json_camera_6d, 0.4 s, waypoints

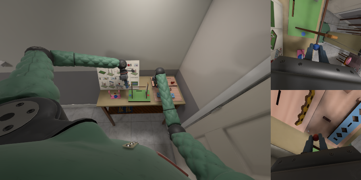R 228 -42 981, 5 57 82, 71 56 -43, 19. L -80 -33 857, 18 91 37, 0 38 -93, 19. Base. Head 23 52. Camera 817, 0 -61 -79
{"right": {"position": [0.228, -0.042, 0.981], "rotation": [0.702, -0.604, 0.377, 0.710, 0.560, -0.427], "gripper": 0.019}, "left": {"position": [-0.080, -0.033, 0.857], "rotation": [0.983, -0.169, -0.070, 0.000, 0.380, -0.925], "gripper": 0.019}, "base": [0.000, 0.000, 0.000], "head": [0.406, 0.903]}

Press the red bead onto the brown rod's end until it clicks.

{"right": {"position": [0.223, -0.041, 0.972], "rotation": [0.670, -0.600, 0.437, 0.738, 0.602, -0.306], "gripper": 0.000}, "left": {"position": [-0.073, -0.033, 0.857], "rotation": [0.985, -0.163, -0.063, 0.004, 0.381, -0.925], "gripper": 0.000}, "base": [0.000, 0.000, 0.000], "head": [0.404, 0.902]}
